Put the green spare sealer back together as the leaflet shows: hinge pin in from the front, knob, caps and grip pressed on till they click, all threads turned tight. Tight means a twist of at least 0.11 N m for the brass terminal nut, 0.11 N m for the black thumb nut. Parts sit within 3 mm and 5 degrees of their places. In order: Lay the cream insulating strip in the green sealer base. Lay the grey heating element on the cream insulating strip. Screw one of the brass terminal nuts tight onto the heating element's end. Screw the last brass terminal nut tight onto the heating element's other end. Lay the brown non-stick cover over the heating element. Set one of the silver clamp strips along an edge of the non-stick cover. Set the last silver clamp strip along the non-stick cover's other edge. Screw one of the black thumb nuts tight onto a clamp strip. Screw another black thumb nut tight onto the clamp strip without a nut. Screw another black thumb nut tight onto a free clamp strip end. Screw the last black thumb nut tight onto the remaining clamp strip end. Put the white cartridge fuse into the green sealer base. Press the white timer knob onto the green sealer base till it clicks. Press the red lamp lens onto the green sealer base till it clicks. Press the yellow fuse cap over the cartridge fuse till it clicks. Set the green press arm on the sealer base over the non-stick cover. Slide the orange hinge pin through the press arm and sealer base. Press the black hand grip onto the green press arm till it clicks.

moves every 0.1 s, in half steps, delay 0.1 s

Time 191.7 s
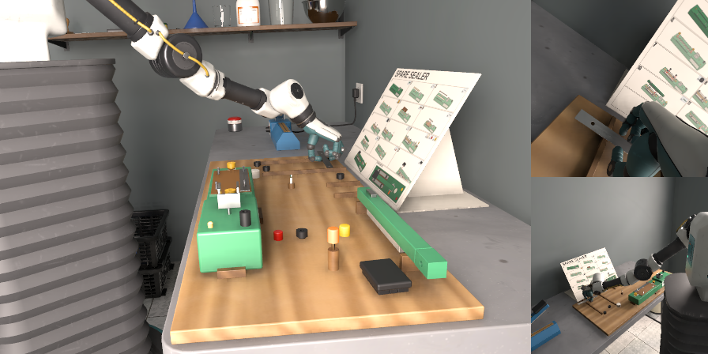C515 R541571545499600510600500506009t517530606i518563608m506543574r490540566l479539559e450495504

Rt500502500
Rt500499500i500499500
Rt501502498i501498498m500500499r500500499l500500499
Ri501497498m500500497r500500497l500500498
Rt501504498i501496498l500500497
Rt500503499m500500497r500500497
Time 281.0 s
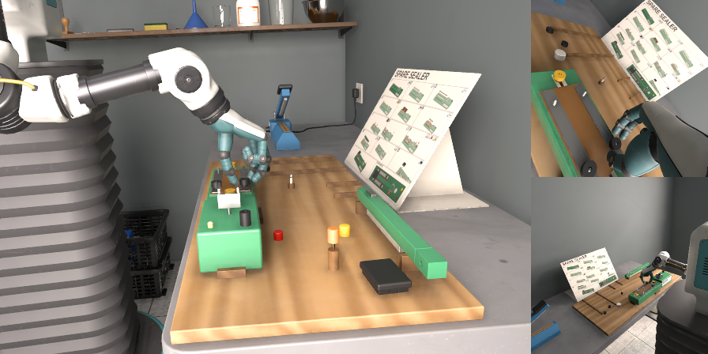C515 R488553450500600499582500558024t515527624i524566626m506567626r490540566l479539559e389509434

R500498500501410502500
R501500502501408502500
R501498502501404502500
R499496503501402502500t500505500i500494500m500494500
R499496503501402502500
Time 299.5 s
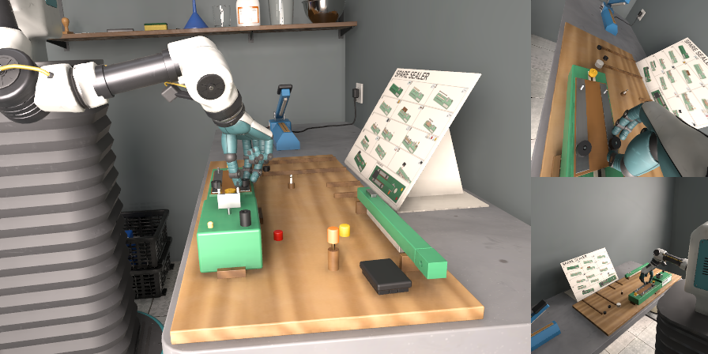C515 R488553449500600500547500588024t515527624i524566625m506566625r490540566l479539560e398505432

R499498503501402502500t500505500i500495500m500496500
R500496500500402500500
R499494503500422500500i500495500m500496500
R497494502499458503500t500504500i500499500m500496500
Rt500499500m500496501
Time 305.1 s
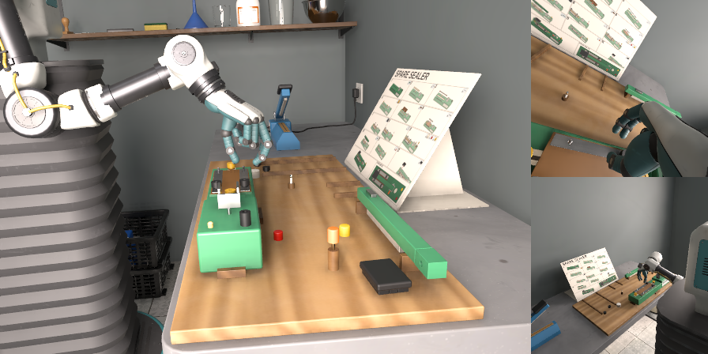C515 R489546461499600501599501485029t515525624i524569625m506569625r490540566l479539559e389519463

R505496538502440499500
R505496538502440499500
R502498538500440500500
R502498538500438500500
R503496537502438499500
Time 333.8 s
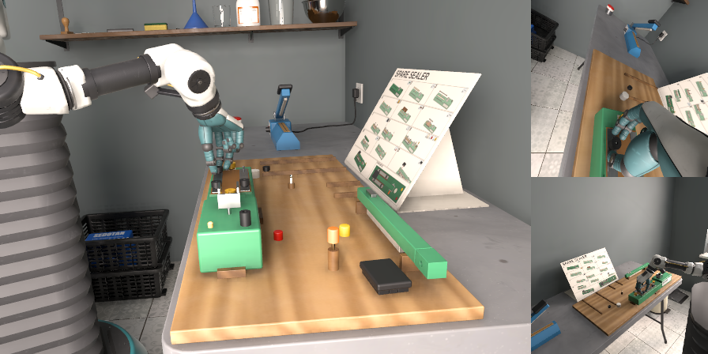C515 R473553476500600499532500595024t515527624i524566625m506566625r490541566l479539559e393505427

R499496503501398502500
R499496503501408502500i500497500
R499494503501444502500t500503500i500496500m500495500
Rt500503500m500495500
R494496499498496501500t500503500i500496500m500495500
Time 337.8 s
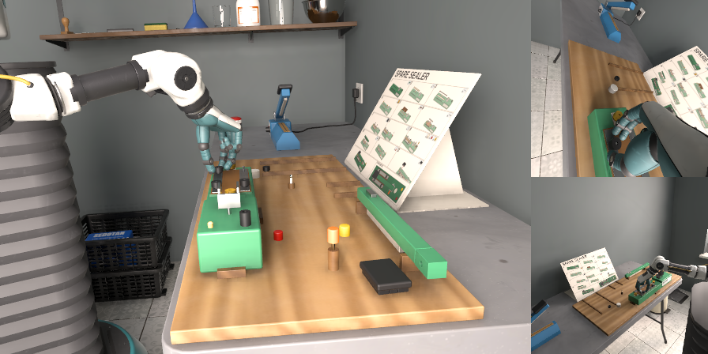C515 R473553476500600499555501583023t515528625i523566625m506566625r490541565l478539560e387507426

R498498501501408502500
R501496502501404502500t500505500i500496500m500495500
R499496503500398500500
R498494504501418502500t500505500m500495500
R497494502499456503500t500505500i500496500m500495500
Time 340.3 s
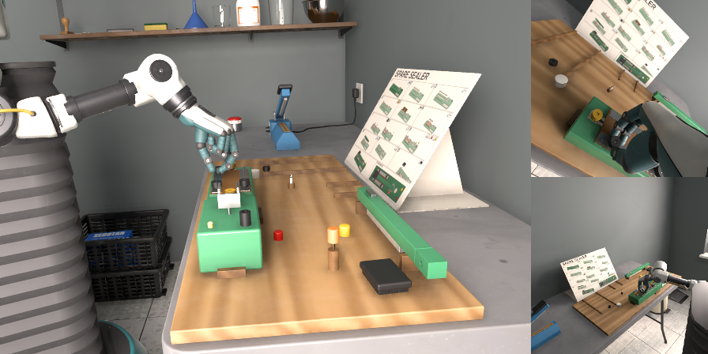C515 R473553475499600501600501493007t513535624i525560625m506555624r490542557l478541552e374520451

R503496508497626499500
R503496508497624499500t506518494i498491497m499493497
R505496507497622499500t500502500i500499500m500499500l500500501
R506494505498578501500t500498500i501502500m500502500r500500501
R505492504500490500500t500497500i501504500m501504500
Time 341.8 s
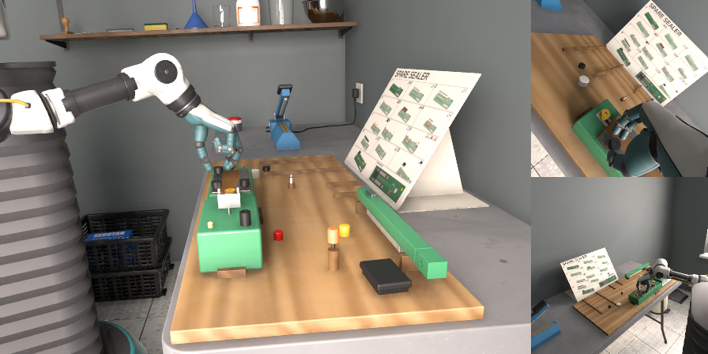C515 R473553476500600500590500543023t515527624i524566625m506566625r490540565l478540558e378514436

R501498502501408502500l500499501
R501500502501408502500l500499501
R500500500503410501500
R500500500501408502500
R500498500501404502500t500504500i500496500m500496500
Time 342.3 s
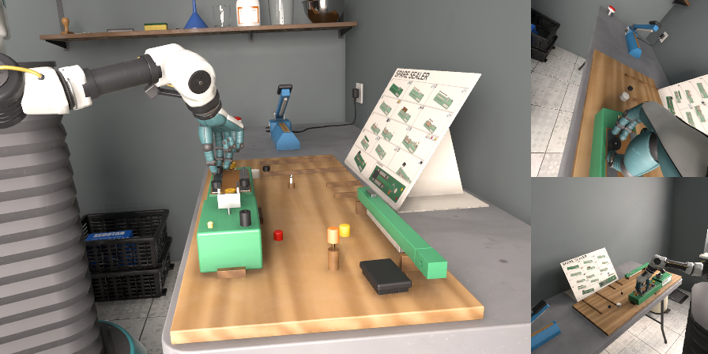C515 R473553476501600499530500595023t515527624i524566625m506566625r490540566l478539559e393505427

R499496503501398502500
R498494504501410502500t500504500i500496500m500496500
R498494504501448502500t500504500i500496500m500496500
Rt500504500i500496500m500496500
R496496498498498501500t500499500i500495500m500496500
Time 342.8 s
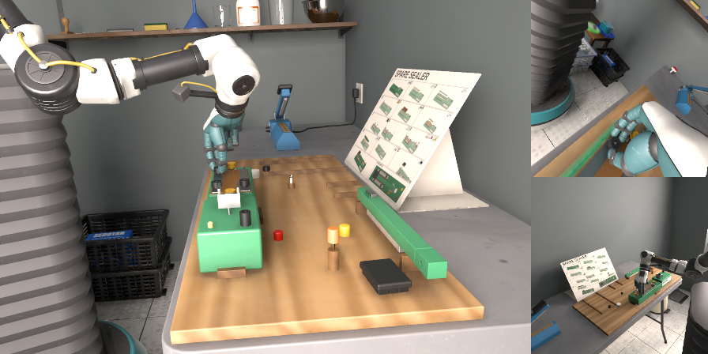C515 R474553477501600501459499591016t515531624i524562625m506561625r490541566l478539559e409503442

Ri499500500m500496501
R497496499498502501500t500502499i499498499m500501500
R497498499498532501500t501513497i498494498m500496498r500500499l501500499
R497498499500572500500t502524492i498488496m499491495r500500497l501500497
R497498499500596500500t503525491i498486496m499489495
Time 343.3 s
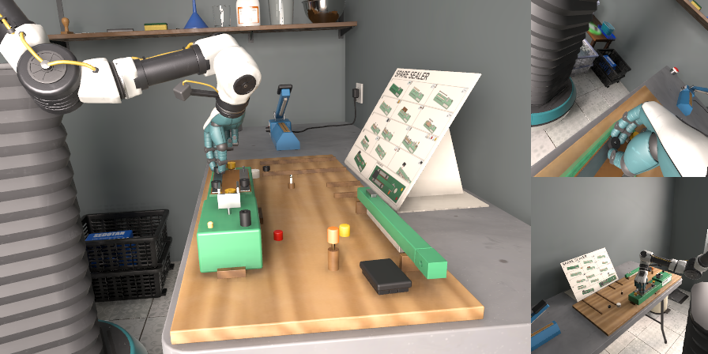C515 R474553476500600500465500593013t515532624i524561625m506558625r490540566l479539559e408503441

R496496501500598500500t504526489i498485494m499488494r500500497
R497496502500594500500t505529488i497483494m499487493r500500497l501500498
R495498503502592499500t506530487i496483493m499486493l501500498
R495496503501590497500r500500497l500500498
R496496505499590498500t508529487i497483493m500489494r500500497l500500498
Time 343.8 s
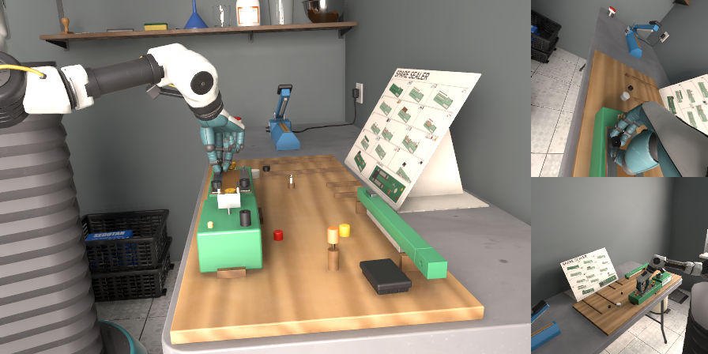C515 R474553476499600500544501590008t512535624i524559626m505556624r490540561l479539555e391506426

R497496507500596500500
R499496506500602500500t509529486r500501497l500501498
R497496507499606498500
R499496506499610498500
R500496507499616498500t510529487i495483492r499501499l500501499
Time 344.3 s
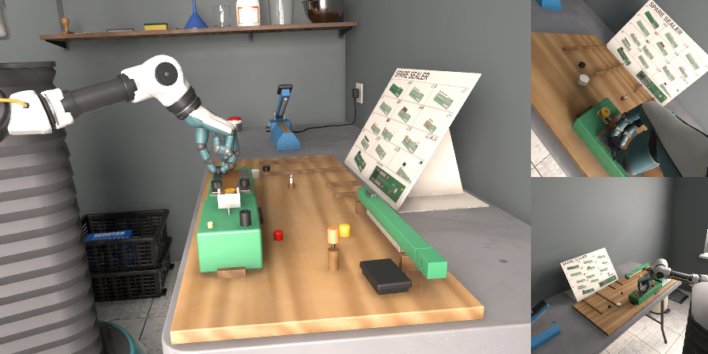C515 R473553476499600500596500527007t512535623i525559625m506556624r490541557l479540552e376516440

R500496507498622501500
R503496508498624501500
R503496508498626501500t509526489i497483493m500491495r500501499l500501499
R505496507497624499500t503513496i500492497m500496498
R505496507498620501500t499500500i501500500m500501500r500499500l500499500
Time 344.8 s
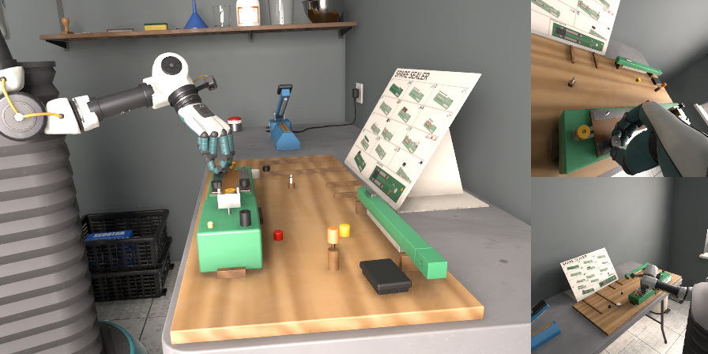C515 R472554476500600501571501430008t513535624i523560625m505555624r490542556l478541551e379520470

R506492505498554501500t499498500i500503500m500503500r500499501l500499501
R505492504500466500500t500496500i500505500m500504500
R501492502500402500500t503494500i500507500m501507500r500500503l501500501
R498492501499380498500t504494500i500504500m501508500r500499503l501498503
R497494502499374498500t503497500i500501500m501508501r500501505l501498505
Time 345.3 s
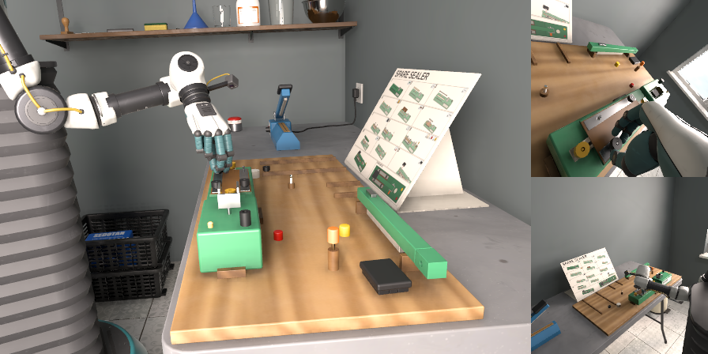C515 R473553476499600501559501419018t512530624i524565625m505561624r490541557l478541552e383519474

R497496502502374499500m501503501r500499506l500500504
R498496501502378499500m500500501l500500503
R498498501502382499500
R498498501502388499500m500499500r500500502l501499503
R498496501502392499500l500500502
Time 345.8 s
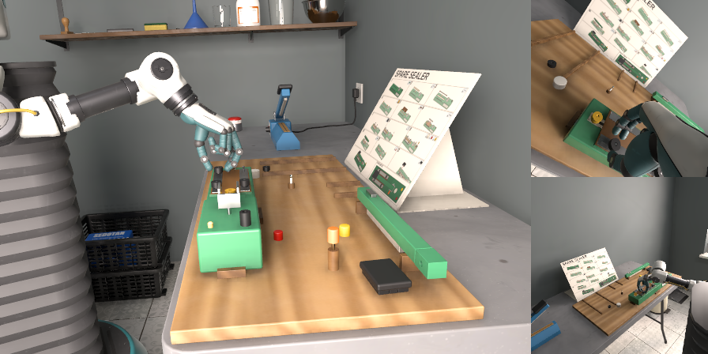C515 R473553476500600500600500502024t515527624i524566625m506567625r490540564l478540557e375518446

R498496501501398502500
R498498501501404502500l500500501
R499498503501408502500
R498502501501408502500
R500500500503408501500
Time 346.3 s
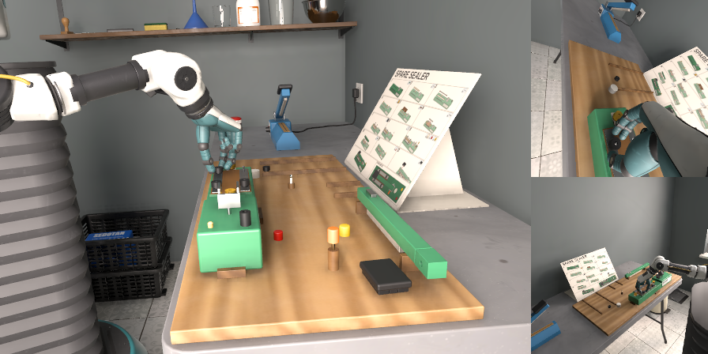C515 R473553476500600499555501584024t515527624i524566625m506566625r490540566l478539560e388507426

R500498500503406501500m500499500
R501496502501402502500t500503500i500496500m500495500
R499496503499398503500
R498496504501420502500t500503501i500496500m500495500
R496494505501460502500t500503501i500495500m500495500
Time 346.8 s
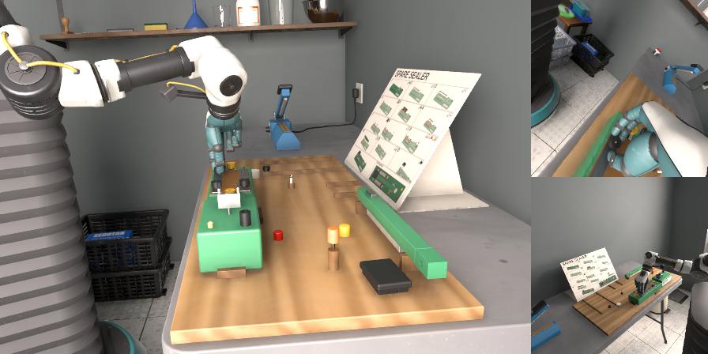C515 R474554476501600500475500597019t515529624i524563625m506563625r490540566l478539560e405504438

R496496501t500503500i500501500m500495500
R496496498498498501500t500505500m500495500
R497496499t500501500i500502500m500495500
Rt501508498i499494499m500496498l501500499
R497498502500510500500t502519493i498488497m499490494r500500498l501500498
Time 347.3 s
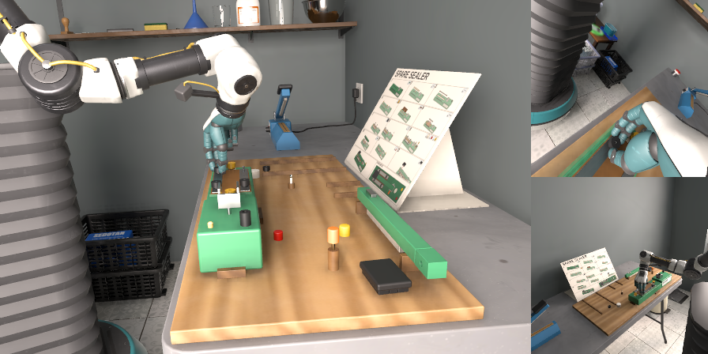C515 R474553476500600500457500591014t514532625i524564625m507558626r490540566l478539560e409503443

R497498499500546500500t504531486i498483494m499486491r500500497l501500497
R497498499500580500500t504528488i498487495m499487493
R494496499500598500500t503522491i498490496m499490495r500500497l501500497
R493496500500598500500t505524491i497488496m498488494r500500497
R494496502500594500500t506527489i498487495m498487493l501500498
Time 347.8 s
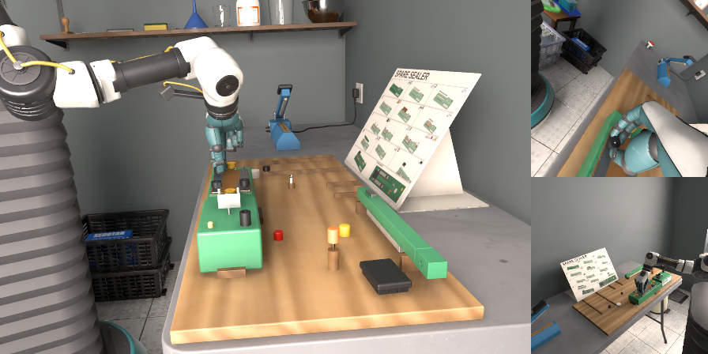C515 R474554476500600500502500600009t513534624i524560625m507557625r490540563l479539557e400504431

R495496503500592500500t506530487i498485494m499485492r500500497l500500498
R495496503502590499500l500500498
R496496505501592497500t507529487r500501497l500500498
R495496506499596498500t509529487l500501498
R495496506500602500500
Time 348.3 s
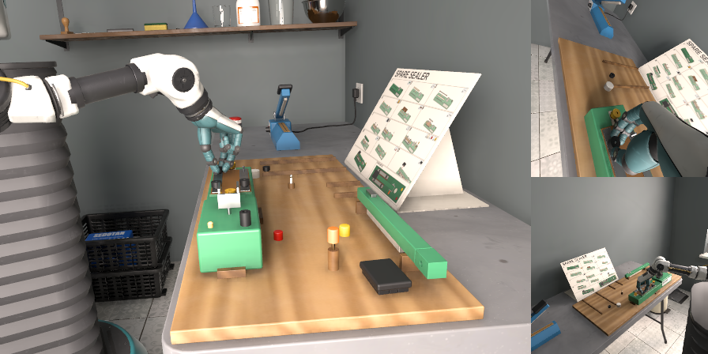C515 R474554476500600500573500568007t511535624i525559625m508556625r490540559l479539553e383510428

R496496508500606500500
R497496509500612500500t510529487m497485492r499501499l500501499
R498496508498618501500
R498496508498622501500
R501496509497626499500t511529486i496485494m499488493r500501499l500501499
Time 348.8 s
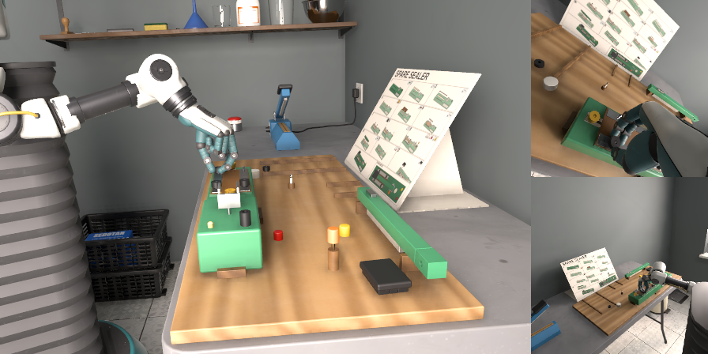C515 R473554475499600501598501481007t512535623i525559625m506554624r490541557l478541551e374520455

R503496508497626499500t508522491i497488496m500492496
R505494507498622501500t503508498i499496499m500498499l501500500
R506494505500606500500t500499500i501500500m501502501r500499501l500499501
R506492505499528498500t500497500i501503500m500503500
R503490505500442500500t501495500i500505500m500504500
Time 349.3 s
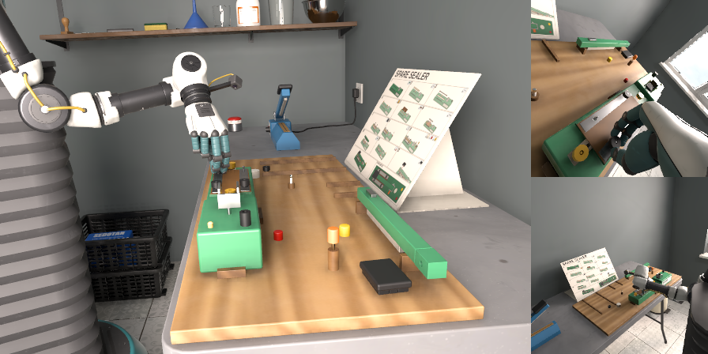C515 R473554476500600501533501406009t511534624i525560625m505556624r490542556l478541551e388517478

R502492503500390500500t504494500i500507500m501509500r500499504l500500502
R501492502499376498500t504494500i499503500m501509500l501499505
R498494501499376498500t503497501m502509500r500500507l501500504
R497496499500376500500m501503500r500500505l500500502
R498498501502378499500t500501500m500499500r500501503l500500502
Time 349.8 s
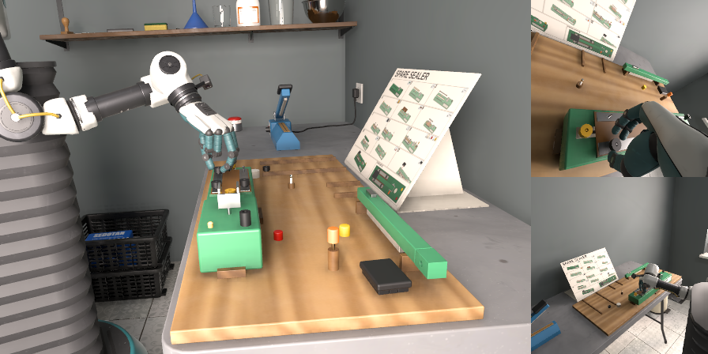C515 R473553476500600500590500457025t514526624i524566625m506567625r490540561l478540556e376521464

R497498502502384499500t500501500r500500502
R497496502502390499500
R498496501500394500500l500500502
R498496501501400502500r500500501
R500498500503404501500
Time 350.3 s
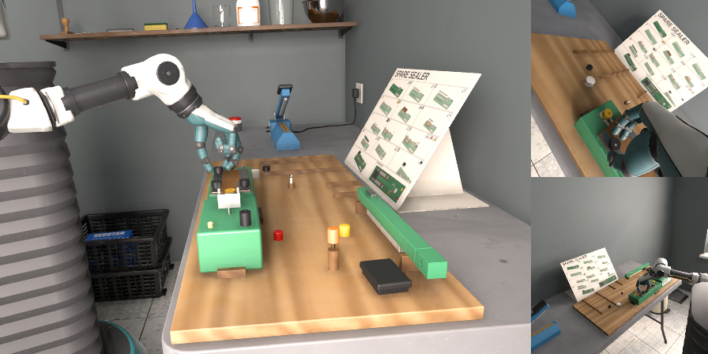C515 R473553476500600499585500552023t515527624i524566625m506566625r490540565l478540558e380513433

R500498500503408501500
R500500500501410502500l501499501
R499500503501408502500
R499498503501406502500t500505500i500496500m500496500
R501496502501400502500
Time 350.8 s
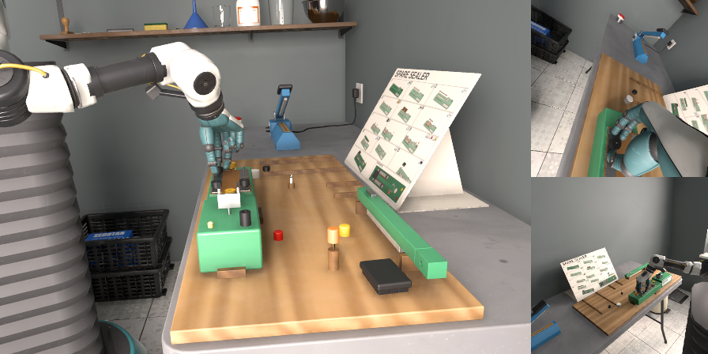C515 R473553476500600499521500598023t515527624i524566625m506566625r490540566l479539560e395505428

R499496503501402502500t500505500i500496500
R498496504501432502500t500505500i500496500m500496500
R497496502499468503500i500496500m500496501
Rt500500499i500501500
Rt500499499m500496500
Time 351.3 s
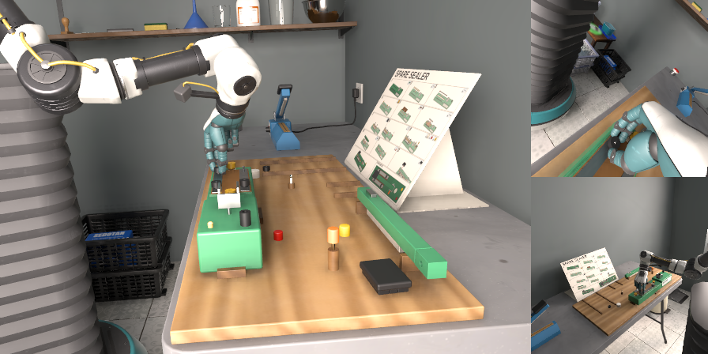C515 R474553476500600501458499591014t515532625i524561626m506560625r490540566l479539560e409503442

Rm500494500
Rt500505499i499497499m500498499
Rt501513497i499493498m500495497r500500498l500501498
R497496499499526498500t502517496i499492498m500494496r500500497l501500497
R497496499499566498500t502517495i499492498m500493496
